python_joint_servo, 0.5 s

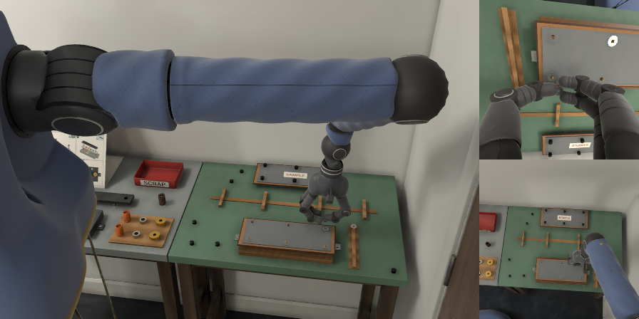R joints 36 92 -72 103 -52 -3 17, 442 -725 886, 2 7 -100, 13 99 8, 1, tips 0 -14 158, 15 8 159, -15 12 160. Torso joints 901. Base. Camera -705 -554 1909, 82 5 -57, 4 -100 -3
arm.servo_j([0.630, 1.601, -1.259, 1.802, -0.915, -0.049, 0.301])
arm.gripper.move(0.001)
arm.move_thumb(0.000, -0.014, 0.158)
arm.move_index(0.015, 0.008, 0.159)
arm.move_middle(-0.015, 0.012, 0.160)
torso.move(0.901)
base.move(0.000, 0.000, 0.000)

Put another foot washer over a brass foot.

arm.servo_j([0.633, 1.535, -1.223, 1.954, -0.997, -0.210, 0.474])
arm.gripper.move(0.000)
arm.move_thumb(0.000, -0.012, 0.158)
arm.move_middle(-0.015, 0.009, 0.158)
